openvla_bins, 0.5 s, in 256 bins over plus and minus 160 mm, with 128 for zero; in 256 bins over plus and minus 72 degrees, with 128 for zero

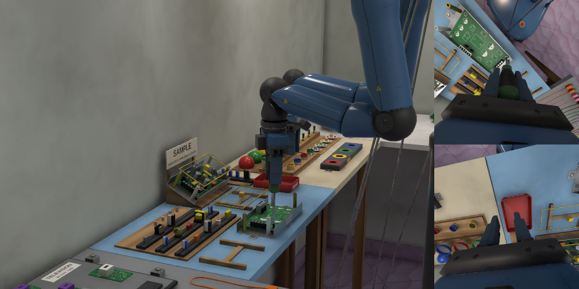R 243 16 2090, 1 97 24, -42 23 -88, 32. L 146 85 1676, 1 97 25, 18 24 -95, 31. Base. Camera 650, -1 -97 -24

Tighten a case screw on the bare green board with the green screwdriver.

128 128 128 128 128 128 88 128 128 130 129 230 154 0 128 128 128
